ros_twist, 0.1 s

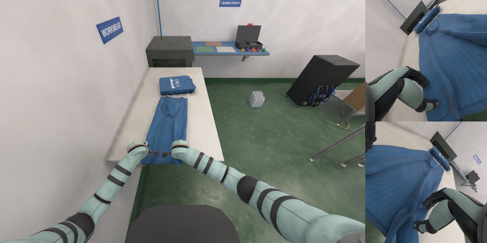R 456 15 48, 0 -1 -100, 100 -6 0, 38, tips 13 14 104, 18 65 105, 3 65 105. L 455 209 39, 0 0 -100, -97 -25 0, 38, tips 13 -14 104, 18 -65 105, 4 -65 105. Base. Head 0 45. Camera 89 1 689, 69 0 -73, 0 -100 0

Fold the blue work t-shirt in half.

right_twist: {linear: {x: 0.000, y: 0.000, z: 0.000}, angular: {x: 0.00, y: 0.00, z: 0.00}}
right_gripper: {position: 0.038}
right_thumb: {thumb_x: 0.000, thumb_y: 0.000, thumb_z: 0.000}
right_index: {index_x: 0.000, index_y: 0.000, index_z: 0.000}
right_middle: {middle_x: 0.000, middle_y: 0.000, middle_z: 0.000}
left_twist: {linear: {x: 0.000, y: 0.000, z: 0.000}, angular: {x: 0.00, y: 0.00, z: 0.00}}
left_gripper: {position: 0.038}
left_thumb: {thumb_x: 0.000, thumb_y: 0.000, thumb_z: 0.000}
left_index: {index_x: 0.000, index_y: 0.000, index_z: 0.000}
left_middle: {middle_x: 0.000, middle_y: 0.000, middle_z: 0.000}
cmd_vel: {linear: {x: 0.000, y: 0.000}, angular: {z: 0.00}}
head: {pan: 0.00, tilt: 0.00}
